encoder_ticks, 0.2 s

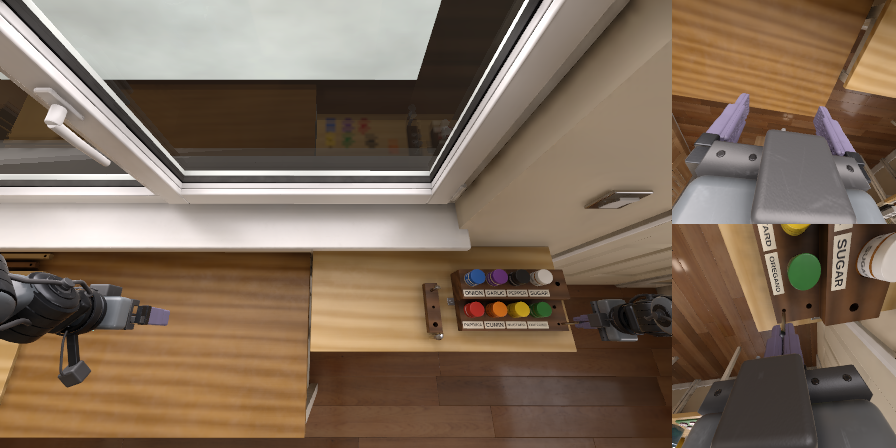R joints 58 75 -123 64 -27 16 1, 260 -680 127, 0 0 -100, 100 0 0, 6. L joints 19 95 -34 141 -77 -9 138, 254 388 386, 0 0 -100, 0 -100 0, 94. Torso joints 700. Base. Head 0 69. Camera 216 0 987, 36 0 -93, 0 -100 0
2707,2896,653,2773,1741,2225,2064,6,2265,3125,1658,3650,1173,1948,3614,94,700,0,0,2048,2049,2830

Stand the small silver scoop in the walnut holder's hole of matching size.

2699,2891,654,2768,1747,2225,2069,0,2265,3125,1658,3650,1173,1948,3614,94,700,0,0,2048,2050,2830
